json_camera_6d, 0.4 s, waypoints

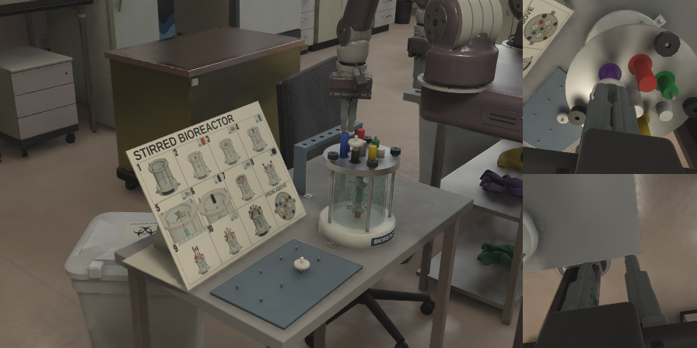R 422 -239 1731, -1 92 40, 65 -30 70, 30. L 203 -115 1560, -1 91 41, 100 5 -7, 6. Base. Camera 782, 0 -92 -40
{"right": {"position": [0.422, -0.239, 1.731], "rotation": [-0.760, -0.261, 0.595, 0.650, -0.299, 0.699], "gripper": 0.030}, "left": {"position": [0.203, -0.115, 1.560], "rotation": [0.083, -0.410, 0.908, 0.996, 0.046, -0.071], "gripper": 0.006}, "base": [0.000, 0.000, 0.000]}

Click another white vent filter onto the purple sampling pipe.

{"right": {"position": [0.421, -0.239, 1.732], "rotation": [-0.760, -0.260, 0.596, 0.650, -0.300, 0.698], "gripper": 0.030}, "left": {"position": [0.205, -0.097, 1.563], "rotation": [0.084, -0.402, 0.912, 0.996, 0.038, -0.075], "gripper": 0.000}, "base": [0.000, 0.000, 0.000]}
